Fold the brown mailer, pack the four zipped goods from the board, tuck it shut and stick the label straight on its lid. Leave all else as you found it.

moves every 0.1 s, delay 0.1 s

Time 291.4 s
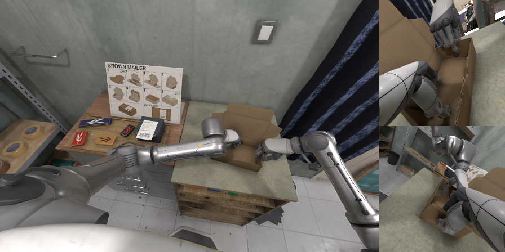C550 R580656332481598507408479533000t517541632i518561635m507548570r489545562e620621238 L548662348500600500409501458039t512488634i516412635m507453580r489457571e441623314 E515550

R500496500503500508500t500528487i505467481m500501499 Li501502500
R500496500503499508500t500529486i506466480r500500499
R501495500502500508500t500529486 Li501501501
R501495500502500509500t500529486m500500499 Li501500501
R500495500503500508500t500528486
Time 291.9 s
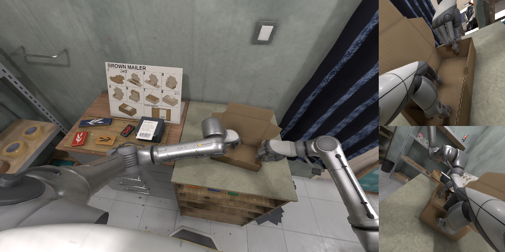C550 R581655332467594511412465531000t517542632i518562635m507549569r489546561e619623235 L548662348500600500410501457039t512488634i516412635m507453580r489457571e441623314 E515550

R500496500502500505500t500528486 Li501499501
Rt500528486i507465479
Rt499528487i506465480 Li501498501
Rt499528487
Rt499525489i506468482 Li501497501
R498498501499500497500t497519493i504474487
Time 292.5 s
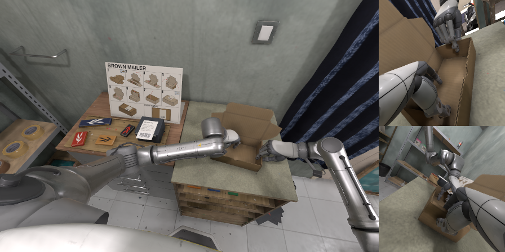C550 R581655332462592513414460530000t517542632i518562635m507549568r489546560e618623235 L548662348501600501410501457039t512487634i516412635m507453580r489457571e441623314 E515550

R497500501497500492500t496515495i503478489 Li501496501
R497501501496500490500t496512496i503481491 Lt499504500i501496501
R497504500496500489500t495510497i501483492 Li501495501
R497506500496500489500t495509497i498485493
R497508500496499489500t495507498i500486494 Li501495501
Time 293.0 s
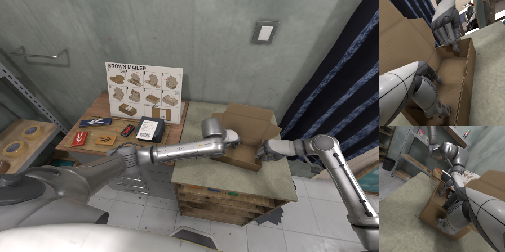C550 R581656333475596509409474532000t517541632i519562635m507549568r489546560e620622238 L548662348501600501410501457039t512487633i516411636m507453580r489457571e441624314 E515550

R498511501496499489500t495507498
R498512501496500489500t495506498i502487495 Li501495500
R499512500t500508498i502490497 Lt499504500
R499511500498500497500t500508498
Rt500508499i501491497
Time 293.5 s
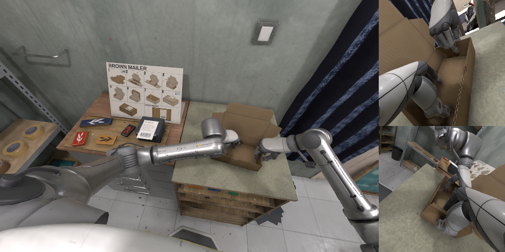C550 R581657334492600504406491533000t517540632i518560634m507549568r489546560e622620243 L548662349501600501410501457040t512487633i516410636m507453580r489457571e442624315 E515550

Rt500507499
Rt500507499i501492497
R500514500t500507498e494506498 Li501494500
R500515500t500507498 Li502494500
R500515499t500507499
Rt500507499
